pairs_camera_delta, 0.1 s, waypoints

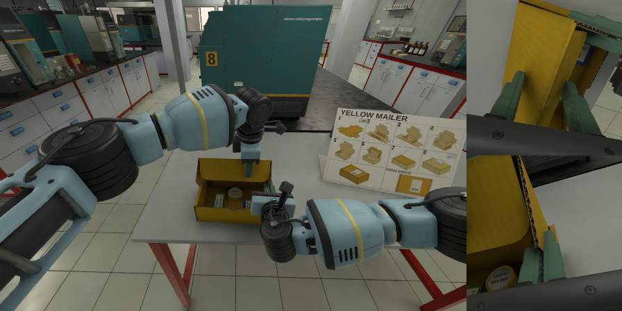R 112 92 580, 7 -42 91, 100 6 -5, 2. L 44 36 558, 0 71 71, 1 71 -71, 45. Base. Camera 1393, 0 -80 -60

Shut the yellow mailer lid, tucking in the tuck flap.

R: position x=+0 y=-1 z=-1 rotation rx=+0.6 ry=-0.4 rz=+0.2 grip=-1 | L: position x=+0 y=+2 z=+2 rotation rx=-0.1 ry=-0.3 rz=-0.2 grip=-1 | base forward=+0 left=+0 turn_left=+0.0
